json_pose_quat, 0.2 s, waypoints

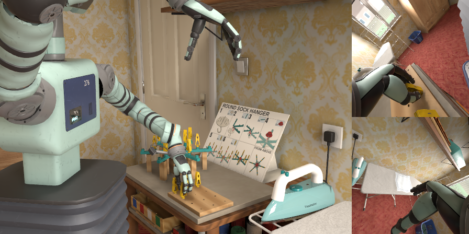R 453 -147 538, 0 0 -100, 100 0 0, 81, tips 13 -10 103, 18 89 104, 3 90 105. L 306 249 70, 0 0 -100, -68 73 0, 22, tips 13 -22 104, 18 -57 105, 4 -56 105. Base. Camera 534 -905 567, -20 96 -20, 98 20 -3
{"right": {"position": [0.453, -0.147, 0.538], "rotation": [0.000, -0.707, -0.708, 0.000], "gripper": 0.081, "thumb": [0.013, -0.010, 0.103], "index": [0.018, 0.089, 0.104], "middle": [0.003, 0.090, 0.105]}, "left": {"position": [0.306, 0.249, 0.070], "rotation": [0.002, 0.368, -0.930, 0.001], "gripper": 0.022, "thumb": [0.013, -0.022, 0.104], "index": [0.018, -0.057, 0.105], "middle": [0.004, -0.056, 0.105]}, "base": [0.000, 0.000, 0.000]}

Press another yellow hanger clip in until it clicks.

{"left": {"position": [0.305, 0.250, 0.064], "rotation": [0.002, 0.369, -0.929, 0.001]}}
